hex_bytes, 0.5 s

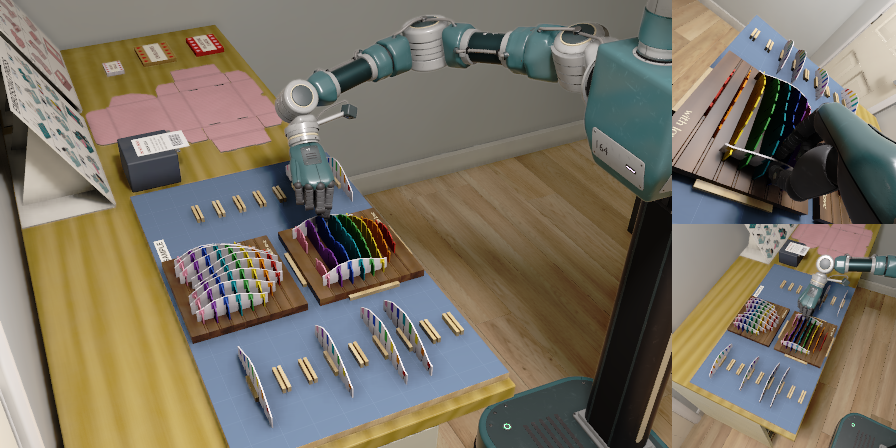R -32 876 1236, 2 99 -12, 28 -13 -95, 2, tips 15 35 124, 16 59 126, 6 44 71, -10 40 62, -22 40 56. Camera 947, 0 59 81, 100 1 0

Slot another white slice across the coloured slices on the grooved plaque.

7FC83566C800800800F5F8007F680C7F68148098017FC8228008008278027F4827
